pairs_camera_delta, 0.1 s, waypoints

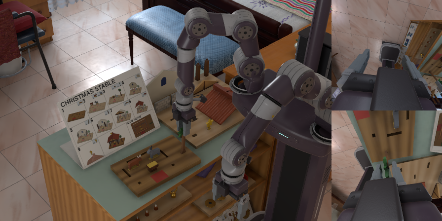R 72 80 2123, 0 78 62, -60 -50 62, 30. L 198 295 1616, 0 79 62, -66 -46 59, 94. Base. Camera 1523, 0 -79 -62

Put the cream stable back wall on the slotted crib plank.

R: position x=+0 y=-63 z=-24 rotation rx=+0.4 ry=+0.5 rz=-0.5 | L: position x=+0 y=-1 z=+0 rotation rx=+0.0 ry=+0.0 rz=+0.1 | base forward=+0 left=+0 turn_left=+0.0
